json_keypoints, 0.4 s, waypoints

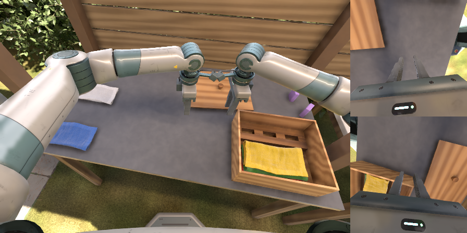R 592 -238 162, 0 1 -100, 100 -1 0, 34. L 594 -53 162, 0 0 -100, -100 1 0, 34. Base. Head 0 54. Camera 128 -6 755, 58 0 -81, 0 -100 0
{"right": {"points": [591.2, -238.5, 282.1, 564.7, -237.5, 162.0, 618.5, -237.9, 162.2]}, "left": {"points": [593.5, -53.9, 282.2, 566.4, -53.2, 162.1, 620.7, -53.5, 162.2]}, "base": [0.0, 0.0, 0.000], "head": [0.000, 0.948]}

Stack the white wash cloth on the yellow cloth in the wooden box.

{"right": {"points": [590.3, -238.3, 282.6, 563.7, -237.7, 162.6, 617.4, -238.1, 162.7]}, "left": {"points": [592.4, -54.2, 282.9, 565.2, -53.8, 162.9, 619.5, -54.1, 162.9]}, "base": [78.7, 61.6, 0.152], "head": [-0.002, 0.949]}
